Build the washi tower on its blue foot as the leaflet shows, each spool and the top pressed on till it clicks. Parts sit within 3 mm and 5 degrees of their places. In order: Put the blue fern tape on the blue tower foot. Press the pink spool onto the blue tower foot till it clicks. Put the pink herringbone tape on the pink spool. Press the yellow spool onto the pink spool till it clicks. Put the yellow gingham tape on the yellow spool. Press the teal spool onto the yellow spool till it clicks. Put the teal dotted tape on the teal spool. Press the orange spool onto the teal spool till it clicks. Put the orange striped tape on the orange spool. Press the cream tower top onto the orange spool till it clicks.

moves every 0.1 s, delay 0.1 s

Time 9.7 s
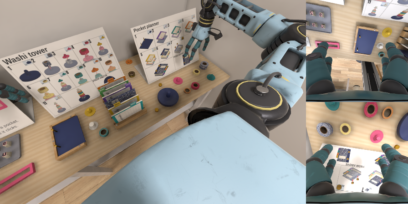C559 R556599389500600500427500432093t519446631i519555631m481555631r481445631e592548320 L381578286500600501573500568112t519566631i519434631m481434631r481566631e384535207 E460559

R520515510t500511500i500489500m500489500r500511500 L501500423499492500500
R522517512t500511500i500489500m500489500r500511500 L501500423499492499500
R524518512t500511500i500489500m500489500r500511500 L501500423499492499500
R525518512t500504500i500490500m500490500r500510500 L500500422499492499500
R525518512t500505500i500496500m500496500r500504500 L500500422498491499500
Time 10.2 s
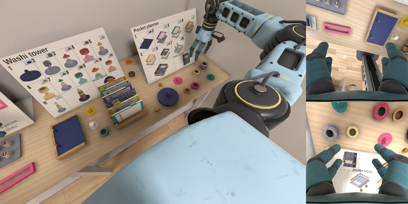C559 R564605393500600500427500432061t519462631i519540632m481540632r481460632e591549322 L381578257499600501566499575112t519566631i519434631m481434631r481566631e385541179 E460559

R525518512t500500499i500500499m500500499r500500499 L500500422498491499500
R524518512t500507499i500493499m500493499r500507499 L501500422498491499500
R524518513t500501500i500499500m500499500r500501500 L501500422499492499500
R524519512t500506499i500490499m500490499r500510499 L501499422499492500500
R524520512t500498500i500501500m500501500r500499500 L501500423499492500500
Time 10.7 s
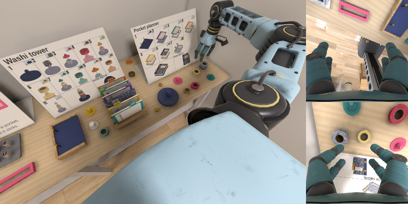C559 R573613399500600500427500432051t519467631i519534631m481534631r481466631e588551324 L381578228500600501557499582112t519566631i519434631m481434631r481566631e398549154 E460559

R522520511i500501500m500501500r500499500 L501500426498492500500
R520519510 L501500445498494499500
R517518509 L501500467
R514516507
R511515506
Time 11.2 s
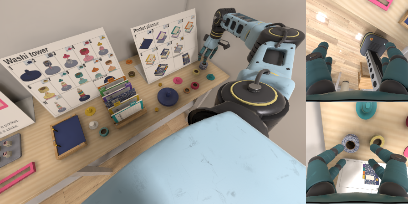C559 R581620403500600500427500432053t519465631i519534631m481534631r481466631e584553328 L381578207500600501550499586112t519566631i519434631m481434631r481566631e410555143 E460559

R508512504
R506510502
R504509500
R502508500
hold
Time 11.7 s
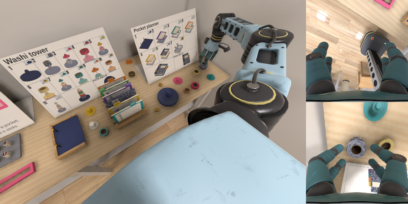C559 R584625405500600500427500432053t519465631i519534631m481534631r481466631e582555330 L381578206500600500550500587112t519566631i519434631m481434631r481566631e410555143 E460559

hold
hold
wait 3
L500500498
hold
L500500497
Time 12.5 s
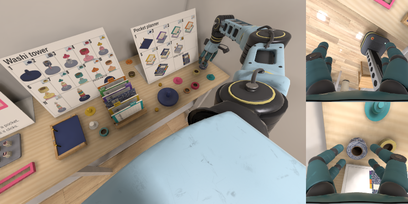C559 R584626405500600500427501432053t519465631i519534631m481534631r481466631e581555330 L381578206500600500550500587112t519566631i519434631m481434631r481566631e410555143 E460559

R501499499
hold
hold
hold
R500511499
R500521499499500500500
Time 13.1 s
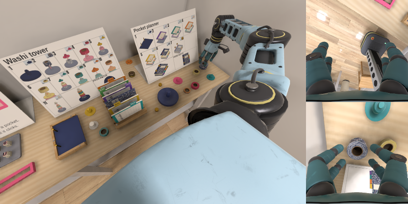C559 R584627405500600500427501432053t519465631i519534631m481534631r481466631e581555330 L381578205500600500550500587112t519566631i519434631m481434631r481566631e411555143 E460559

R500523499
R500518499t500506500i500494500m500494500r500506500
R500512499t500512500i500488500m500488500r500512500
R500508499t500512500i500488500m500488500r500512500
Rt500502500i500495499m500495499r500505499
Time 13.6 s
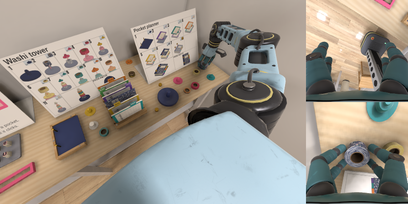C559 R584634405500600499427500432036t519474631i519527631m481526631r481474631e578558332 L381578205500600500550500587112t519566631i519434631m481434631r481566631e411555143 E460559

Rt500504499i500491498m500491498r500509498
Rt500508497i500485495m500485495r500515495
Rt500510497m500485495r500516495
Ri500486496
Ri500486496m500486496
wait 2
R499490497501498500500
R496480494501496501500
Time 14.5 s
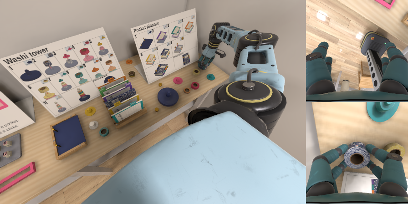C559 R584634405500600500427500432033t519475630i519525630m481525630r481475630e578558332 L381578205500600500550500587112t519566631i519434631m481434631r481566631e411555143 E460559

R486470484501490501500t500506499i500488497m500488497r500512497
R474467473500484501500t500505499i500491498m500491498r500510498
R462470461500479500500i500489497m500489497r500512497
R454476453500476500500t499507498i500488497m500488497r500514496
R450482448500474500500t499509498i500486496m500486496r500515496
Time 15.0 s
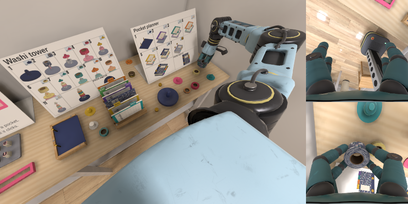C559 R576624397500600501439501420033t519475630i519525631m481525630r481475631e590550322 L381578205500600500550500587112t519566631i519434631m481434631r481566631e410555143 E460559

R448486447499474501500e522488475
R447489446499473501500e516493480
R446490446498473501500t500508498
R446491445498473501500
R447490446499473501500
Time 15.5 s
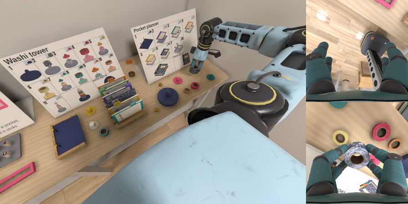C559 R556620377501600501471501404033t519476630i519525631m481525630r481475631e597547314 L381578205500600500550500587112t519566631i519434631m481434631r481566631e411555143 E460559

R447490446499474501500
R447490446499474500500
R447491445499474500500
R447493446499473500500
R451497450499475501500
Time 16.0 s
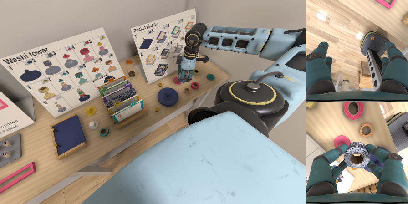C559 R535616357501600501505501400033t519476630i519525631m481525630r481475631e597546315 L381578205500600500550500587112t519566631i519434631m481434631r481566631e411555143 E460559

R457501456499478501500
R468507467499483501500
R479511478499489501500
R489510488499494500500
hold
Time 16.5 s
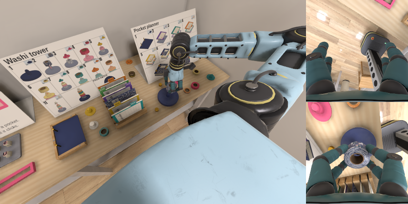C559 R521618343500600501530501404033t519476630i519525631m481525630r481475631e593549320 L381578205500600500550500587112t519566631i519434631m481434631r481566631e411555143 E460559

hold
hold
R500500499500500501500
hold
hold
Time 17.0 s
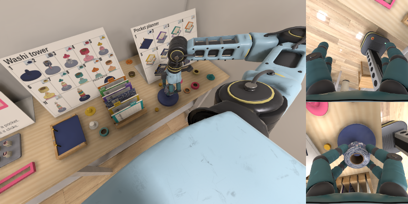C559 R520619342500600500531500405033t519476630i519525631m481525630r481475631e592549320 L381578205500600500550500587112t519566631i519434631m481434631r481566631e411555143 E460559

hold
hold
hold
R501500500
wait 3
R499500500500500499500
R499501500
R499503500
R500505500
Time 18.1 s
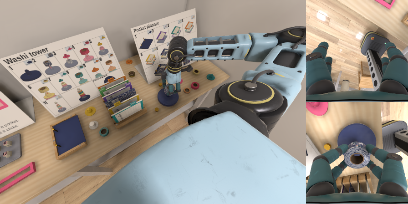C559 R520619342500600500531500405033t519476630i519525631m481525630r481475631e592549321 L381578205500600500550500587112t519566631i519434631m481434631r481566631e411555143 E460559

R500506500
R500507500
R501507499
R501508499
R501507499
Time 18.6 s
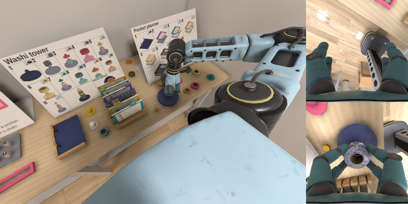C559 R520622342501600500531500405033t519476630i519525631m481525630r481475631e591550322 L381578205500600500550500587112t519566631i519434631m481434631r481566631e411555143 E460559

R500507499
R500507499
R501508499
R501508499
R501508500
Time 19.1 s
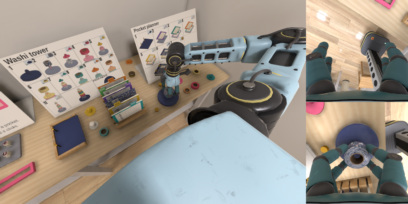C559 R520625342501600500531500405033t519476630i519525631m481525630r481475631e591551322 L381578205500600500550500587112t519566631i519434631m481434631r481566631e411555143 E460559

R501507500
R501507500
R501507499
R500508499
R500507499i501486496m501486497r501515496
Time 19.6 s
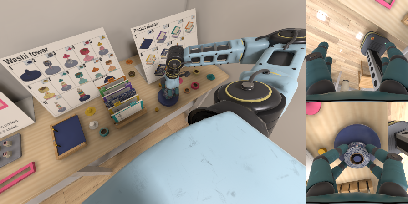C559 R520628342501600500531500405033t519476630i519525631m481525630r481475631e590551323 L381578205500600500550500587112t519566631i519434631m481434631r481566631e411555143 E460559

R500505499t499508498i501486496m501486497r501515496
Ri501486496m501486497r501515496
Rt499507498i501487496m501488496r501513496
Rt500508498i501486496m501486496r501515496
Ri501486496m501486496r501515496
Ri501486496m501486496r501515496
R501500500i501486496m501486496r501515496
Ri501486496m501486496r501515496
Ri501486496m501486496r501515496
Ri501486496m501486496r501515496
Ri501486496m501486496r501515496
Rt499508498i501486496m501486496r501515496
Ri501486496m501486496r501515496
Ri501486496m501486496r501515496
Ri501486496m501486496r501515496
Rt500504499i501493498m501493498r501508498
Rt501500500i500501500m500499500r500499500
R501501499499500501500t500498500i500502500m500502500r500498500
Rt500496500i500504500m500504500r500496500
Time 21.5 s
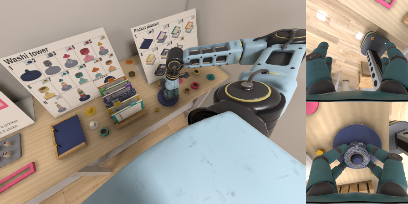C559 R520629343500600500531500405035t519475630i519526630m481526631r481474631e590551323 L381578205500600500550500587112t519566631i519434631m481434631r481566631e411555143 E460559

Rt499492500i500508500m500508500r500492500
R500500500500500500500t499491500i500509500m500509500r500491500
R500497500i500506500m500506500r500493500
R500493500t500498500r500497500
R501485500500498500500t500500501
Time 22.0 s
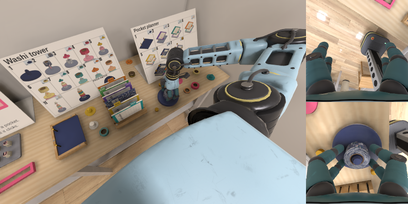C559 R520629342500600500531500405053t518465630i519534630m481534631r481465631e590551323 L381578205500600500550500587112t519566631i519434631m481434631r481566631e411555143 E460559

R502476501500495500500i500500501
R506470509500491500500
R512470521500486500500r500501500
R517477534500481500500t500505500i500495500m500495500r500505500
R522490542500479500500
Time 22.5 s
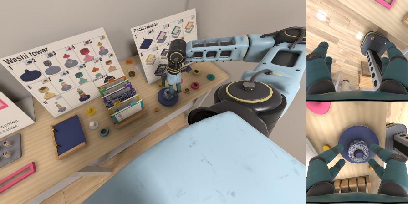C559 R522620346500600500541500409053t518465631i519534631m481534631r481465631e592549321 L381578205500600500550500587112t519566631i519434631m481434631r481566631e411555143 E460559

R524502547500478500500t500505500i500495500r500505501
R525511548500478500500t500505500i500495500m500495501r500505501
R524517545501478500500t500505500i500495500m500496500r500505500
R521520539501480500500t500502500i500497500m500498500r500502500
R516521529501484500500t500506498i500491498m500492498r500508498
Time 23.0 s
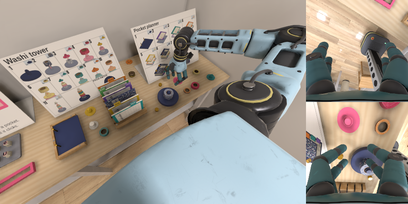C559 R530622364500600498565499424038t518473631i519527631m481528631r481472631e591550322 L381578205500600500550500587112t519566631i519434631m481434631r481566631e411555143 E460559

R511520519501489500500t500501500i500499500m500498500r500502500
R506516510
R503510504
hold
hold
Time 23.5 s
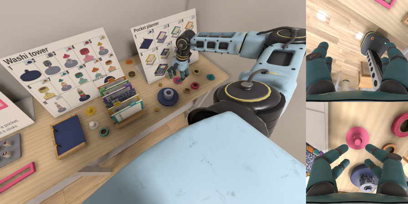C559 R534628370500600499574499433034t518475631i519525631m481525631r481475631e589551323 L381578205500600500550500587112t519566631i519434631m481434631r481566631e411555143 E460559

hold
hold
R503501500501500500500
R504504500
R505509500
R503513499
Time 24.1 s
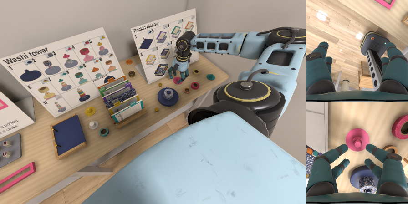C559 R535630371500600500574500433035t518475631i519526631m481525631r481475631e590551323 L381578205500600500550500587112t519566631i519434631m481434631r481566631e411555143 E460559

R502514499
R501512499t500506500i500494500m500494500r500506500
R500509499t500512500i500488500m500488500r500512500
R500507499t500512500i500488500r500512500
Rt500503499i500496499m500497499r500504499
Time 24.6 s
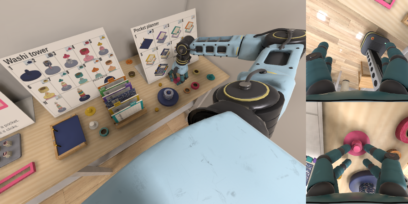C559 R535634371500600500574500433018t518484632i519518631m481517631r481483631e589552324 L381578205500600500550500587112t519566631i519434631m481434631r481566631e411555143 E460559

Rt500507497i500489496m500490496r500510496
Rt500512494i500480491m500483492r500517492
Rt500516493i500476489m500479490r500521490
Rm500485493
Ri500476489r500512494
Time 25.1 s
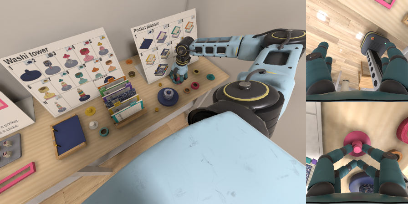C559 R535635371500600500574500433015t518485630i519516631m481506627r481495627e589552324 L381578205500600500550500587112t519566631i519434631m481434631r481566631e411555143 E460559

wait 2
R500491499
R499480497
R495466490
R490457480
R482457466
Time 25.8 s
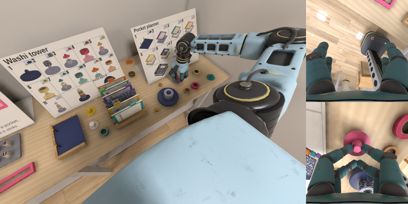C559 R533627368500600500574500433014t518485630i519516631m481506627r481495627e591550322 L381578205500600500550500587112t519566631i519434631m481434631r481566631e411555143 E460559

R475463454
R469473445
R467482441
R469491443
R473498450
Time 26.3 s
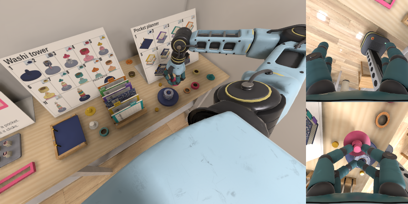C559 R522616349500600501574501433014t518485630i519516631m481506627r481495627e592548320 L381578205500600500550500587112t519566631i519434631m481434631r481566631e411555143 E460559

R480506462
R487510475
R493510487
hold
hold
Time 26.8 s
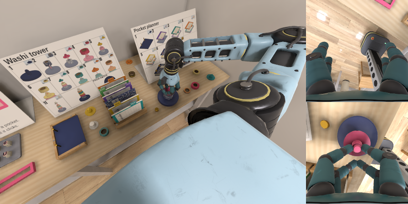C559 R517619339500600500574500433014t518485630i519516631m481506627r481495627e590550323 L381578205500600500550500587112t519566631i519434631m481434631r481566631e411555143 E460559

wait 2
R501501498
R501502498
R501504498
R500505499
R500506499
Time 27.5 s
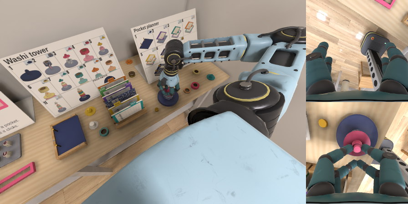C559 R517620339500600500574500433014t518485630i519516631m481506627r481495627e590550323 L381578205500600500550500587112t519566631i519434631m481434631r481566631e411555143 E460559

R501505499
R501504499
hold
hold
hold
R501506499
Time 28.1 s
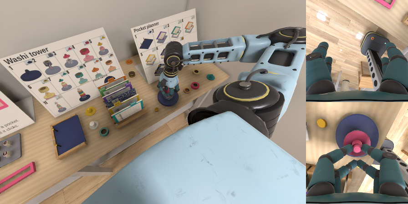C559 R517621339500600500574500433014t518485630i519516630m481506627r481495627e590551323 L381578205500600500550500587112t519566631i519434631m481434631r481566631e411555143 E460559

R501510499
R501513499
R501515499
R501515500
R501513499
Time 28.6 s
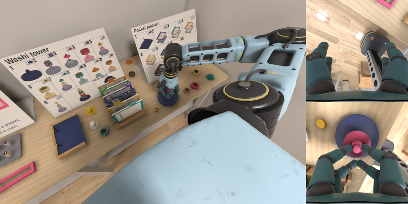C559 R517623340501600502574501433014t518485629i519515629m481506627r481495627e589551324 L381578206500600500550500587112t519566631i519434631m481434631r481566631e411555144 E460559

R501509500
R501504499
R501501500
R501499500
hold
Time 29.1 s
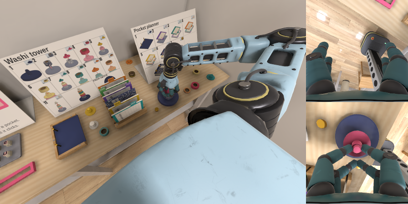C559 R517622339501600501574500433014t518485629i519515630m481506627r481495627e590551323 L381578206500600500550500587112t519566631i519434631m481434631r481566631e411555143 E460559

R500500499
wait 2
Rt500512496i500482493m500491496r500509496
R501502499t500504499i500494498m500497499r500503499
Rt500499500i500501500m500501500r500499500
R501502499499500500500t500497500i500503500m500503500r500497500
Rt500495500i500505500m500505500r500495500
R501500499t500490500i500509500m500513502r500487502
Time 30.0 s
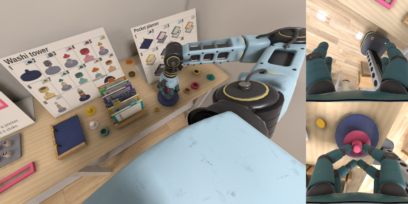C559 R517622339500600500574500433020t518482630i519518630m481508627r481492628e590551323 L381578205500600500550500587112t519566631i519434631m481434631r481566631e411555143 E460559

R501495500t500491501m500514503r500485503
R501490500t500495501i500505501m500514503r500486503
R506481502500501501500t500493501i500508501m500515502r500485502
R513474506500502500500r500489501
R529472514500503500500e520487478
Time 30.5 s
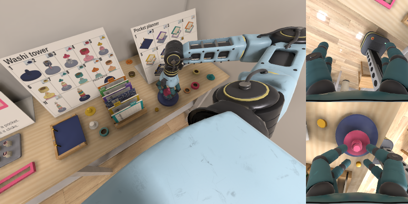C559 R517619339500600499574500433041t518471631i519528631m481526631r481474631e591549321 L381578205500600500550500587112t519566631i519434631m481434631r481566631e411555143 E460559

R544475522500504500500r500496500
R556484528500505500500m500502500
R562494531500506500500
R563507532500506500500
R562517532500506500500
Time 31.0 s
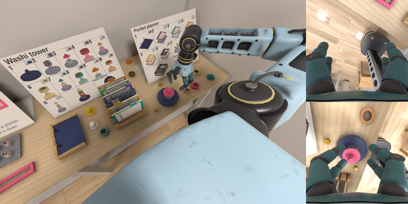C559 R535612349499600499570500428047t518468631i519532631m481532631r481468631e600543309 L381578205500600500550500587112t519566631i519434631m481434631r481566631e411555143 E460559

R560527530500506499500e509495482
R557533528500506499500
R550536524501506499500
R540536519501505499500
R528532513501504499500
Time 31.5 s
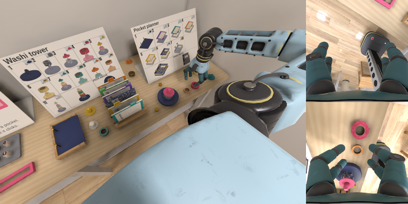C559 R557622360499600498564499423047t518468631i519532631m481532631r481468631e602541305 L381577205500600500550500587112t519566631i519434631m481434631r481566631e410555143 E460559

R516526507
R508517504
R503509501
hold
hold
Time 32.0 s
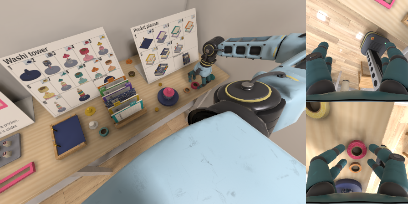C559 R562631363500600499562499421047t518468631i519532631m481532631r481468631e601542306 L381577205500600500550500587112t519566631i519434631m481434631r481566631e410555143 E460559

hold
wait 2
R500504500
R500508500501500500500
R500511500
R500511500t500506500i500494500m500494500r500506500
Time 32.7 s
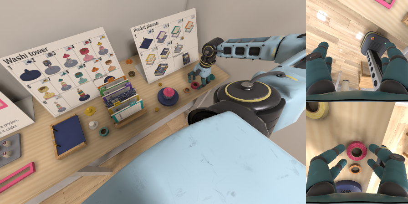C559 R562632363500600500562500421047t518468631i519532631m481532631r481468631e601542307 L381577205500600500550500587112t519566631i519434631m481434631r481566631e410555143 E460559

R500509499t500512500i500488500m500488500r500512500
R500507499i500488500r500512500
R500505499t500503499i500495499m500496499r500504499
Rt500505498i500491497m500491498r500508498
Rt500509496i500486494m500485495r500513495
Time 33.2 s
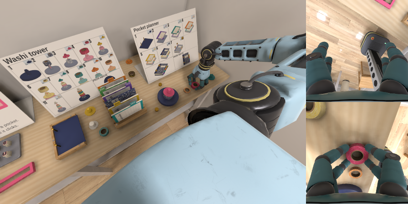C559 R562635363500600500562500421031t518476631i519524631m481524631r481477631e600543308 L381577206500600500550500587112t519566631i519434631m481434631r481566631e410555143 E460559

Rt500510497i500485495r500514495
hold
Rr500513496
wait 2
R499490499500499500500
R497479498500496500500
R489463494500491500500t500507498i500489497m500489497r500510497
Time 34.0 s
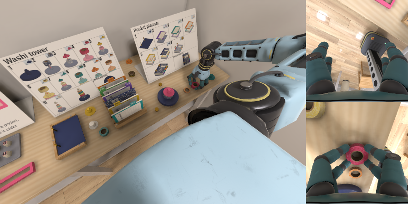C559 R562633363500600500562500422028t519478630i519522630m481523630r481478630e601542307 L381577205500600500550500587112t519566631i519434631m481434631r481566631e410555143 E460559

R479453489500485500500t500505499i500492498m500492498r500508498e505496489
R467449483500479500500t500506498i500490497m500490497r500509497e505498490
R457450478500476500500t500507498i500488496m500488496r500511496
R448456474500474500500t499508498i500486496m500486496r500513496
R442463471499474500500
